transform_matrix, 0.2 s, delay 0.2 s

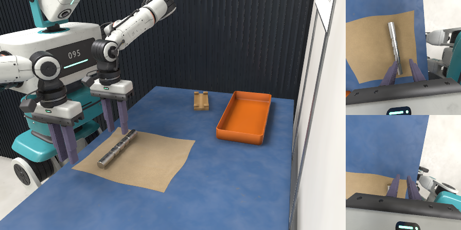R 329 -226 70, 0 -1 -100, -98 -17 0, 26. L 324 -24 56, 1 0 -100, -99 -17 -1, 42. Base. Camera 939 -599 515, -50 73 -45, 84 54 -5
right matrix: 0.175 -0.985 0.002 0.329 -0.985 -0.175 -0.007 -0.226 0.007 -0.001 -1.000 0.070; gripper: 0.026
left matrix: 0.169 -0.986 0.005 0.324 -0.986 -0.169 0.003 -0.024 -0.002 -0.006 -1.000 0.056; gripper: 0.042
base: 0.000 0.000 0.000

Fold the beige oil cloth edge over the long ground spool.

right matrix: 0.175 -0.985 0.001 0.309 -0.985 -0.175 -0.003 -0.190 0.003 0.000 -1.000 0.048
left matrix: 0.170 -0.986 0.001 0.274 -0.986 -0.170 0.003 0.036 -0.003 -0.002 -1.000 0.047; gripper: 0.025
